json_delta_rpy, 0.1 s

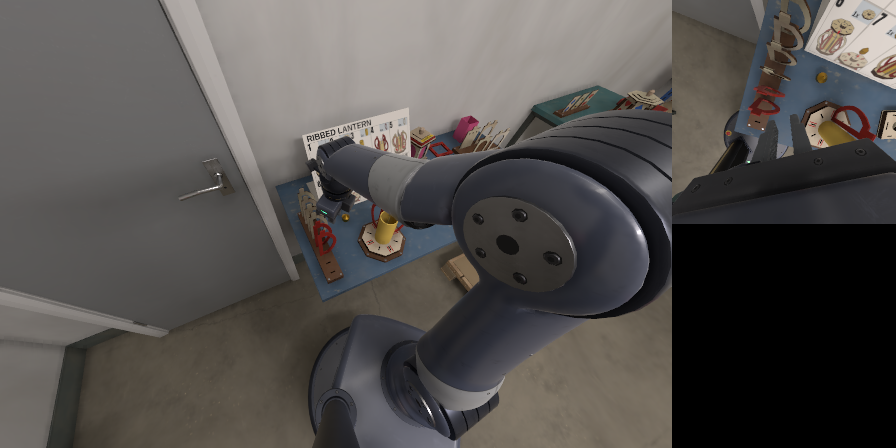R 350 310 212, 11 8 -99, 98 -15 10, 21. Base. Camera 7 179 716, 52 19 -83, 35 -94 0

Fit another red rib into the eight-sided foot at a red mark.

{"arm": {"position": {"x": -7.0, "y": 5.2, "z": -0.6}, "rotation": {"roll": -1.5, "pitch": 0.7, "yaw": 10.7}}}
